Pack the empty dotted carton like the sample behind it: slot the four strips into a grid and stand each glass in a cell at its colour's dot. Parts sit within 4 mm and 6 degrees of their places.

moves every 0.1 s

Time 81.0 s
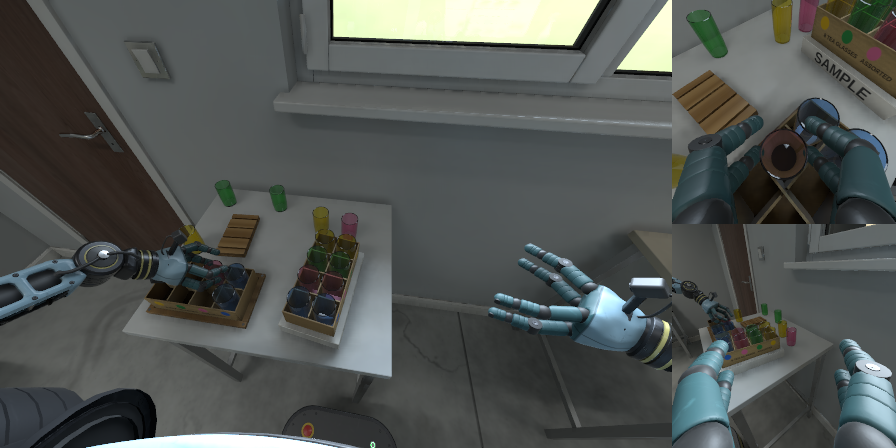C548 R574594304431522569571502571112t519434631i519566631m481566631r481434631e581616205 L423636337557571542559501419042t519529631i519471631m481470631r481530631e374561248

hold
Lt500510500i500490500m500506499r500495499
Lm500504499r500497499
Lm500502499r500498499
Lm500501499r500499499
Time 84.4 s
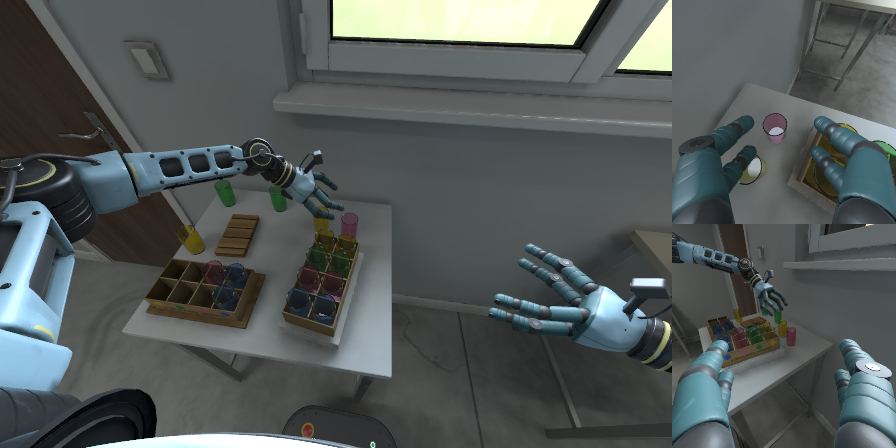C548 R574594303431522569571502571112t519434631i519566631m481566631r481434631e580615204 L499613372572569514519500402061t519539631i519461631m481461631r481539631e410556309

L540516519501506499500
L528527514501504499500
L517533509501502499500
L507532504e520519503
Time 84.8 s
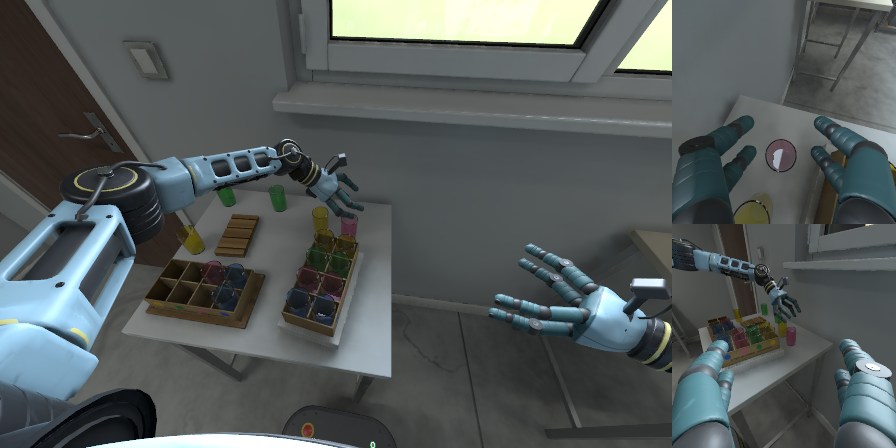C549 R574594303431522569571502571112t519434631i519566631m481566631r481434631e580615204 L511621378573568508512499401061t519539631i519461631m481461631r481539631e425564314

L501526501
L499516500
L499508499501500500500
hold
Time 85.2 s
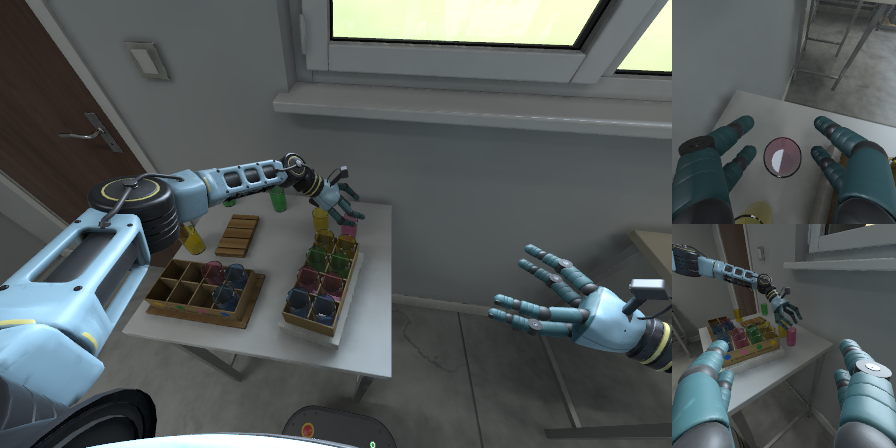C549 R574594303431522569571502571112t519434631i519566631m481566631r481434631e580615204 L512628378573567509512500401061t519539631i519461631m481461631r481539631e428568315

hold
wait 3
L498499499
hold
hold
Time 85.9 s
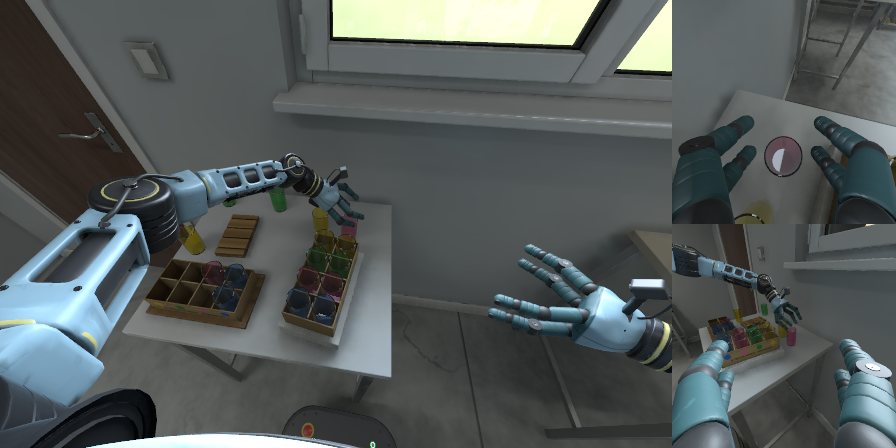C549 R574594303431522569571502571112t519434631i519566631m481566631r481434631e580615204 L512628378573567509512500401061t519539631i519461631m481461631r481539631e428568315

hold
L500505499
L500512499
L500516499
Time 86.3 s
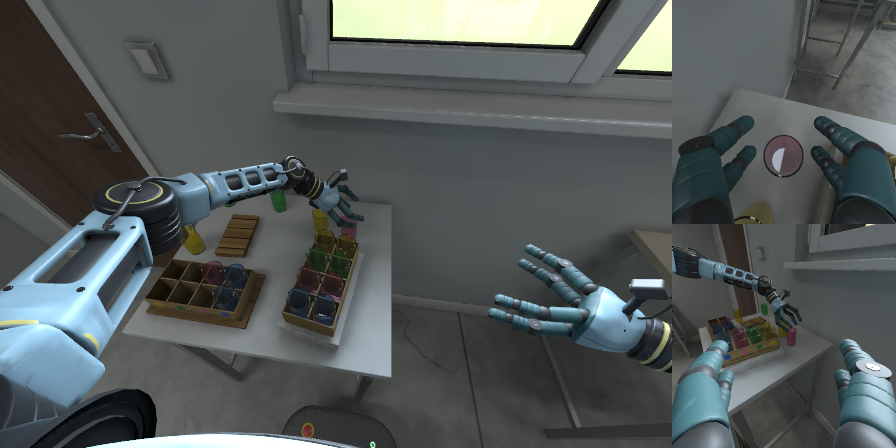C548 R574594303431522569571502571112t519434631i519566631m481566631r481434631e580615204 L512631378573567509512500401061t519539631i519461631m481461631r481539631e428569315

L500516499t500494500i500506500m500506500r500494500
L500514499t500497500i500504500m500504500r500496500
L500512499t500488498i500519497m500519497r500481497
L499507499500499500500t500495500i500505500m500505500r500495500
